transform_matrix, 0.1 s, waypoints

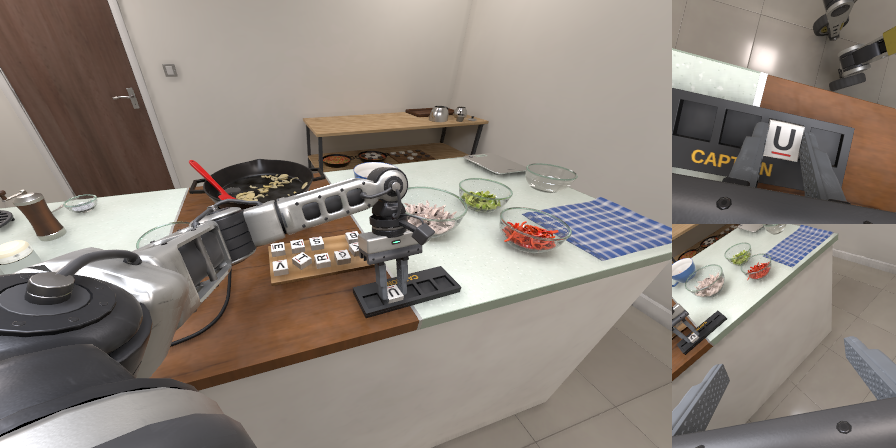R 277 -279 347, 75 33 -57, 38 -92 -4, 110. L 458 235 30, -17 -30 -94, -87 48 0, 31. Base. Head 43 33. Camera 105 61 430, 62 57 -54, 68 -73 0
right matrix: 0.536 0.380 0.754 0.277 0.184 -0.924 0.335 -0.279 0.824 -0.041 -0.565 0.347; gripper: 0.110
left matrix: -0.455 -0.875 -0.166 0.458 -0.822 0.484 -0.299 0.235 0.342 0.001 -0.940 0.030; gripper: 0.031
base: 0.000 0.000 0.000
head: 0.748 0.575

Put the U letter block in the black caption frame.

right matrix: 0.536 0.380 0.754 0.277 0.184 -0.924 0.335 -0.279 0.824 -0.041 -0.566 0.347
left matrix: -0.452 -0.876 -0.165 0.458 -0.824 0.482 -0.299 0.235 0.342 0.000 -0.940 0.031; gripper: 0.041
head: 0.736 0.577
